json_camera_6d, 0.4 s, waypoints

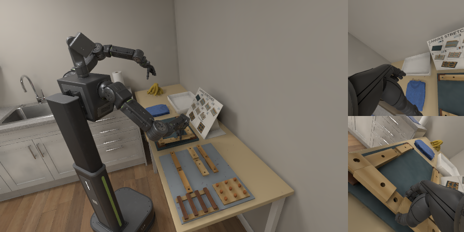R 42 165 1392, 9 94 33, -30 -29 91, 35, tips 13 15 104, 17 62 105, 3 62 105, -10 62 102, -23 60 92. L -178 -311 1438, 8 87 48, -50 45 -74, 81, tips 13 10 103, 18 -89 104, 3 -90 105, -11 -90 102, -24 -88 86. Base. Camera 1682, -8 -87 -48
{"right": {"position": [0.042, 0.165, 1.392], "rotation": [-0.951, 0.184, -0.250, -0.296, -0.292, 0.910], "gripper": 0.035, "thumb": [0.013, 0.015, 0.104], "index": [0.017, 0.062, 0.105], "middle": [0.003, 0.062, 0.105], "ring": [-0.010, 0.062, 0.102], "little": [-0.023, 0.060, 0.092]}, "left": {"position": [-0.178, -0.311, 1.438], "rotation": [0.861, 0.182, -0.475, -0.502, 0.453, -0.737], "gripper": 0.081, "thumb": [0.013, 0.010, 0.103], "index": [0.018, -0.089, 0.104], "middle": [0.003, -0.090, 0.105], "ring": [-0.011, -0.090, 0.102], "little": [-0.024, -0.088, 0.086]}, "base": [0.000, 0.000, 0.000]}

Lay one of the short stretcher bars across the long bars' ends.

{"right": {"position": [0.045, 0.166, 1.396], "rotation": [-0.949, 0.210, -0.235, -0.291, -0.293, 0.911], "gripper": 0.020, "thumb": [0.013, 0.039, 0.097], "index": [0.017, 0.049, 0.102], "middle": [0.003, 0.054, 0.103], "ring": [-0.011, 0.060, 0.102], "little": [-0.023, 0.059, 0.092]}, "left": {"position": [-0.179, -0.312, 1.438], "rotation": [0.861, 0.182, -0.475, -0.502, 0.453, -0.737], "gripper": 0.081, "thumb": [0.013, 0.010, 0.103], "index": [0.018, -0.089, 0.104], "middle": [0.003, -0.090, 0.105], "ring": [-0.011, -0.090, 0.102], "little": [-0.024, -0.088, 0.086]}, "base": [0.000, 0.000, 0.001]}
